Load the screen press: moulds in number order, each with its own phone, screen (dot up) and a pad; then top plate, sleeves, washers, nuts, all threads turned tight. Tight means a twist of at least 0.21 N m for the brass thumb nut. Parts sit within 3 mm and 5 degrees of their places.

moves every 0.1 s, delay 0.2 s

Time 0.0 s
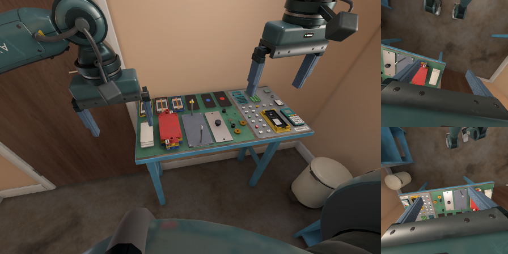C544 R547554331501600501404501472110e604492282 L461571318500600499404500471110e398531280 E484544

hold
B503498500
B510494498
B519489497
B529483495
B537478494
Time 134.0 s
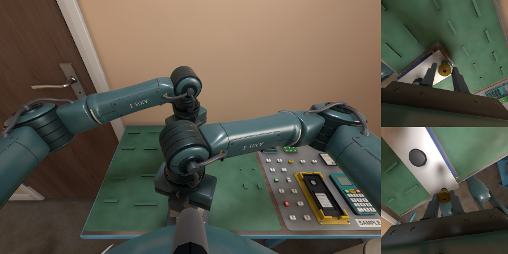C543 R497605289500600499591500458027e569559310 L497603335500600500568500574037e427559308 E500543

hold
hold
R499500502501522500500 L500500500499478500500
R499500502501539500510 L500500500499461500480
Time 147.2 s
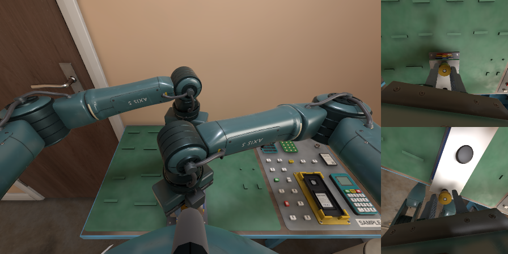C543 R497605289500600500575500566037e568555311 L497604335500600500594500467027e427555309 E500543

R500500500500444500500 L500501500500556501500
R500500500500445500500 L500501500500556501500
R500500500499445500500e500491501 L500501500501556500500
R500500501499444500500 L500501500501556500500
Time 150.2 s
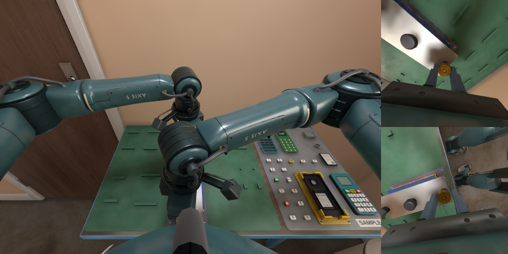C543 R497605289499600500490500400037e568544312 L497604335501600500454501589027e426548310 E500543

hold
L500500500500500500500
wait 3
R500500500500513500480 L499500500500486501510
R500500500500529500500 L499500499500470501500
R500500500501542500500 L500500499500458500500
R500500499501551500500 L500500500500449499500
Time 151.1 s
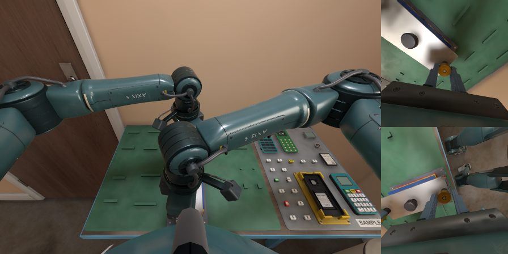C543 R497605289499600500483500401034e568544312 L497604335500600500447500585031e426548310 E500543

R500500499500555500500 L500500500500445500500
R500500499500556500500 L500500500500444500500
R499500499500556500500 L500500500500444500500
R499500499501555500500 L499500500500445499500
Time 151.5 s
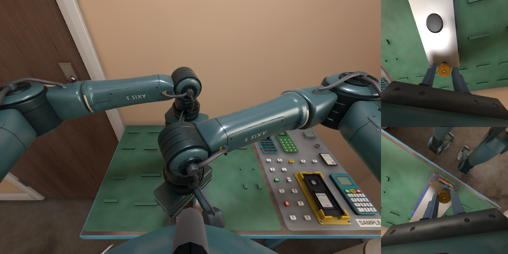C543 R497605289500600500423500437028e569545311 L497604335500600500404500529037e426549310 E500543

R499500499501555500500 L500500500500445499500
R499500499500556500500 L500500500500444500500
R498500498500556501500 L500500500500443500500
R498500499501556501500 L500500500500444499500
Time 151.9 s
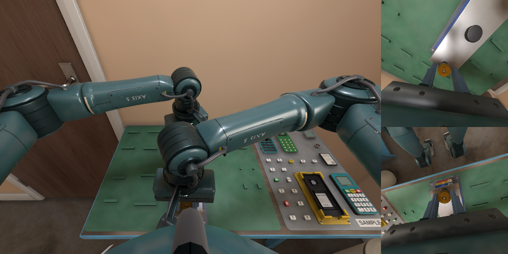C543 R497605289501600501401500515028e568547311 L496604335500600500414500449037e426550309 E500543

R498500499501556501500 L499500500500444499500
R498500499501554501500 L500500499500446500500
R498500499500544501500 L500500499500457500500
R497500499500532501500 L500500500500468500500
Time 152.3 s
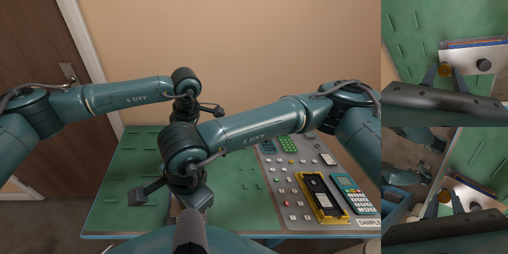C543 R497605289501600500445500583028e568549311 L496604335500600500481500402037e426552309 E500543

R497500500500528501500 L499500500500472500500
R497500500501526501500 L500500500500474499500
R497500500501520501500 L500500500500481499500
R497500500500513501500 L499500501500488500500
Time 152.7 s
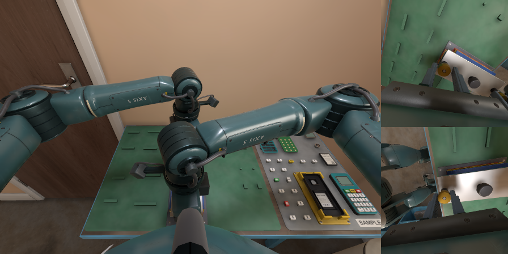C543 R497605289501600500496500600028e568550311 L496604335500600500535500406037e426553309 E500543

R497500500500509500500 L499500500500491500500
R497500500500509500500 L500500500500491500500
R497500500500509501500 L500500500500492500500
R497500500501509501500 L500500500500492500500
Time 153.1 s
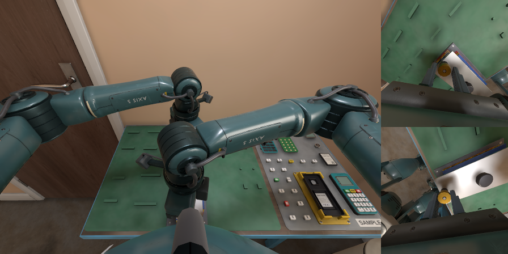C543 R497605289501600500519500598028e568551311 L496604335500600500555500417037e426553309 E500543

R497500500501509501500 L499500500500491500500
R497500500500509501500 L499500500500491500500
R497500500500510501500 L500500500500491500500
R497500500500510501500 L500500500500491500500
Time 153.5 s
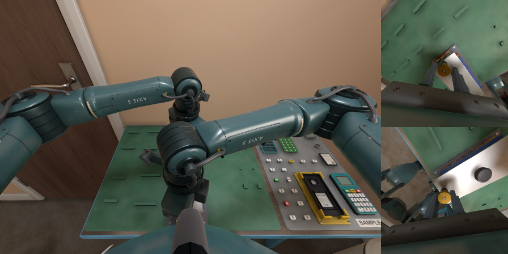C543 R497605289501600500532500595028e568551311 L496604335500600500566500425037e426553309 E500543

R497500500500509501500 L500500500500492500500
R497500500501509501500 L499500500500492500500
R498500500501509501500 L499500500500491499500
R498500500500509501500 L499500500500491499500
